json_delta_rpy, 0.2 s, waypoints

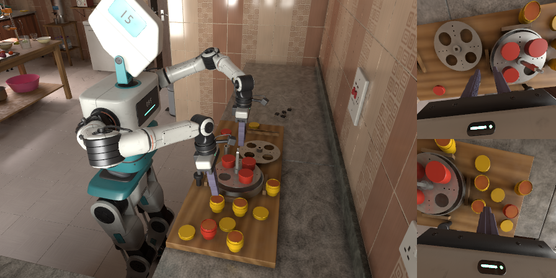R 470 -222 137, 16 0 -99, 2 -100 0, 0. L 511 104 156, 0 1 -100, 2 -100 -1, 37. Base. Camera 652 -1007 832, -22 83 -51, 97 24 -1

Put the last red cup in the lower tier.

{"right": {"position": {"x": -1.2, "y": -15.8, "z": 0.0}, "rotation": {"roll": 0.2, "pitch": -0.2, "yaw": -0.4}}, "left": {"position": {"x": -12.1, "y": 7.2, "z": 0.0}, "rotation": {"roll": -0.5, "pitch": 0.1, "yaw": 0.0}}, "base": {"forward": -0.1, "left": 0.0, "turn_left": 0.0}}
